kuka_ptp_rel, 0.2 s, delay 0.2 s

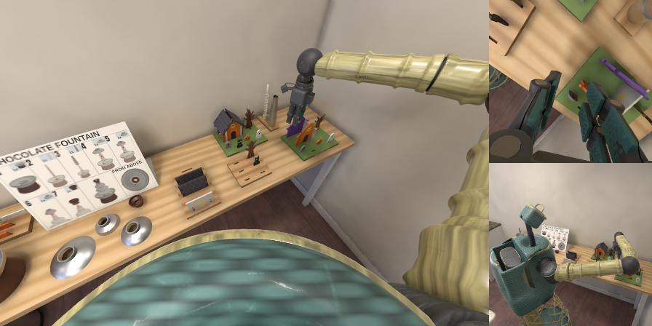R joints 109 47 69 100 101 81 -1, 770 -238 209, 0 0 -100, 77 -63 0, 36. Torso joints 674. Base. Head -1 51. Camera 126 -2 696, 63 -1 -78, -2 -100 0

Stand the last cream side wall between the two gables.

PTP_REL {A1 -0.59, A2 -1.44, A3 1.09, A4 4.05, A5 -0.55, A6 -0.52, A7 -1.03}
SET_torso({t1 -0.8})
